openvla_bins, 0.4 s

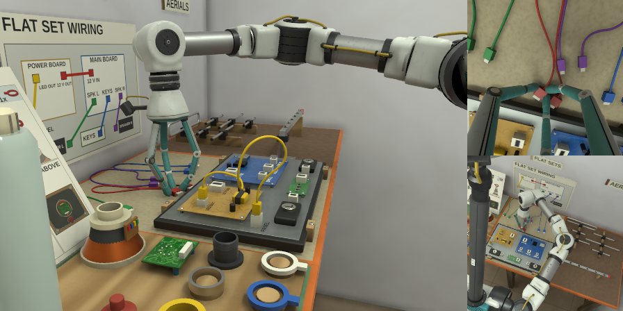R -124 67 779, 5 97 24, 54 -23 81, 13, tips 0 -20 201, 7 3 200, -8 8 201. Base. Camera 1042, 1 -96 -29

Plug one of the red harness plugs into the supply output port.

131 102 118 116 107 127 0 128 128 128 131 126 128 126 130 129 128 128 128
